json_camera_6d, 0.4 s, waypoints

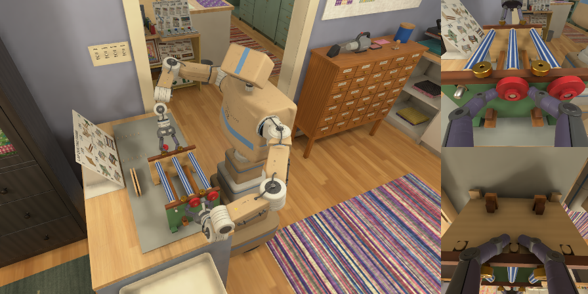R -254 33 1352, 19 94 27, 90 -27 33, 11, tips 0 -15 146, 0 13 147. L -104 245 1126, -39 -23 89, 90 -29 32, 45, tips 0 28 145, 0 -33 146. Base. Camera 1116, 3 -73 -69
{"right": {"position": [-0.254, 0.033, 1.352], "rotation": [-0.384, -0.186, 0.904, 0.904, -0.273, 0.328], "gripper": 0.011, "thumb": [0.000, -0.015, 0.146], "index": [0.000, 0.013, 0.147]}, "left": {"position": [-0.104, 0.245, 1.126], "rotation": [-0.186, -0.930, -0.316, 0.903, -0.289, 0.318], "gripper": 0.045, "thumb": [0.000, 0.028, 0.145], "index": [0.000, -0.033, 0.146]}, "base": [0.000, 0.000, 0.000]}

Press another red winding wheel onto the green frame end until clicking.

{"right": {"position": [-0.255, 0.031, 1.354], "rotation": [-0.385, -0.181, 0.905, 0.904, -0.274, 0.330], "gripper": 0.013, "thumb": [0.000, -0.015, 0.146], "index": [0.000, 0.014, 0.147]}, "left": {"position": [-0.102, 0.248, 1.122], "rotation": [-0.185, -0.931, -0.316, 0.904, -0.288, 0.317], "gripper": 0.031, "thumb": [0.000, 0.021, 0.143], "index": [0.000, -0.021, 0.143]}, "base": [0.000, 0.000, 0.001]}
